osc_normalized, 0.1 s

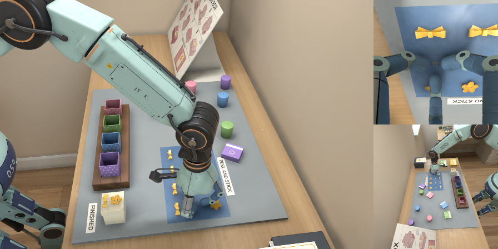R 554 -246 16, 1 0 -100, 58 82 0, 19, tips 0 -17 133, 16 8 133, -15 9 133. Base. Camera 438 -690 673, 15 74 -66, 98 -20 1

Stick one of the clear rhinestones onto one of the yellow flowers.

[-0.002, -0.002, -0.016, 0.000, 0.000, 0.017, 0.74, 0.000, 0.000, 0.000, 0.000, 0.000, 0.000, 0.000, 0.000, 0.000, 0.000, 0.000, 0.000]
